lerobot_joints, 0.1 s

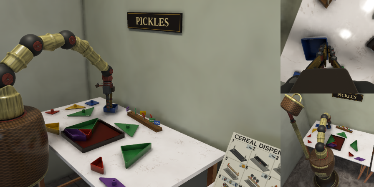R joints 1 55 23 54 0 47 67, 784 -12 45, 1 0 -100, -93 -37 -1, 3. Torso joints 329. Base. Camera -626 -1242 757, 79 53 -31, 56 -83 -1
{"j1.pos": 1.1, "j2.pos": 54.7, "j3.pos": 23.2, "j4.pos": 54.4, "j5.pos": 0.3, "j6.pos": 46.9, "j7.pos": 67.3, "grip.pos": 2, "t1.pos": 329.4, "forward.pos": 0.0, "left.pos": 0.0, "turn_left.pos": 0.0}

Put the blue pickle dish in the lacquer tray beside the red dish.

{"j1.pos": 2.9, "j2.pos": 46.2, "j3.pos": 26.3, "j4.pos": 62.1, "j5.pos": 0.3, "j6.pos": 44.7, "j7.pos": 65.0, "grip.pos": 0, "t1.pos": 329.6, "forward.pos": 0.1, "left.pos": 0.0, "turn_left.pos": 0.0}
